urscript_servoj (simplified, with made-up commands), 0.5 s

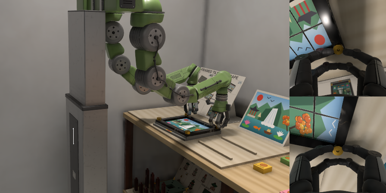R joints -7 8 39 58 132 132 121, 550 -134 46, -1 1 -100, 95 31 0, 18, tips 19 -16 131, 18 18 130, -18 6 130, -18 -5 129. L joints -9 16 20 73 126 140 27, 549 120 50, 0 0 -100, 32 95 0, 19, tips 19 18 130, 18 -17 131, -18 -5 125, -18 6 126. Torso joints 707. Base. Camera -560 -1414 581, 45 86 -22, 89 -46 3
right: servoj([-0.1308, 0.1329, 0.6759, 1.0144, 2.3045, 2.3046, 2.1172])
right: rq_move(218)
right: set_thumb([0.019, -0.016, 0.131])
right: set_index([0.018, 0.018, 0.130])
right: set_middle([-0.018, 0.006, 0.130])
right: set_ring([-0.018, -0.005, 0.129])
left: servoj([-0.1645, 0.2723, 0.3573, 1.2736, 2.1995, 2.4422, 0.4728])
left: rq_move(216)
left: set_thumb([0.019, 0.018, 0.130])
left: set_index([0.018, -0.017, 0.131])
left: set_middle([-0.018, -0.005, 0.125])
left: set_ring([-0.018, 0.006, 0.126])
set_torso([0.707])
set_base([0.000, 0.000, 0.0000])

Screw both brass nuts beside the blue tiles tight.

right: servoj([-0.1308, 0.1288, 0.6806, 1.0180, 2.3002, 2.3066, 2.1142])
right: rq_move(248)
right: set_thumb([0.019, -0.007, 0.125])
right: set_index([0.015, 0.003, 0.123])
right: set_middle([-0.018, -0.005, 0.122])
right: set_ring([-0.018, 0.005, 0.122])
left: servoj([-0.1889, 0.1779, 0.4783, 1.2330, 2.2254, 2.4122, -0.3436])
left: rq_move(255)
left: set_thumb([0.019, 0.002, 0.121])
left: set_index([0.018, 0.008, 0.115])
left: set_middle([-0.018, 0.007, 0.117])
left: set_ring([-0.018, -0.006, 0.118])
set_base([0.000, 0.000, -0.0010])
